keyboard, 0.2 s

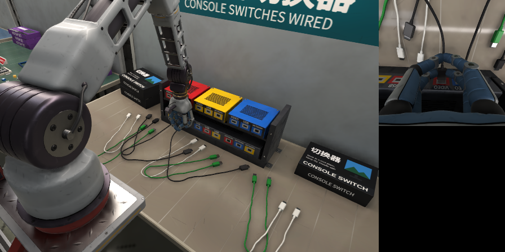R -24 613 829, 2 100 1, -84 1 54, 0, tips 18 -1 146, 18 8 147, -18 14 146, -18 -15 146. Base. Camera 1481, 1 59 80, 100 -2 0

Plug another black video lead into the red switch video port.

> d1 w1
